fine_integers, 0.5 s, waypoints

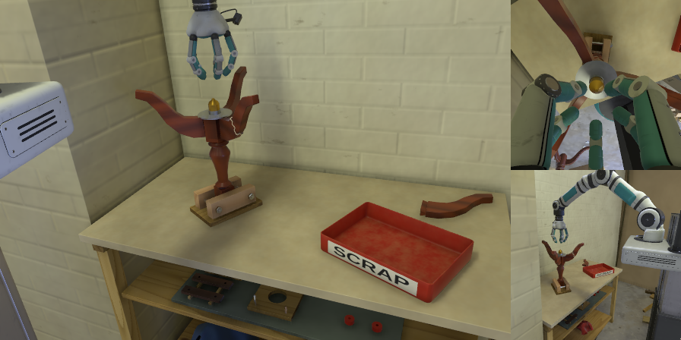R 687 -172 402, -1 0 -100, -100 3 1, 47, tips 0 -32 147, 30 -10 147, 18 25 146, -18 25 146, -30 -10 147. Base. Camera -367 -483 626, 89 19 -42, 17 -98 -8
68672,-17162,40170,21856,-22519,-64,4686,0,-3168,14667,2960,-972,14654,1832,2539,14646,-1838,2533,14646,-2982,-950,14667,0,0,0

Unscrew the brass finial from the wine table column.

67837,-16685,32003,21996,-22466,13,4737,0,-3175,14666,3014,-1022,14633,1837,2598,14631,-1843,2592,14631,-2955,-931,14610,1,0,0
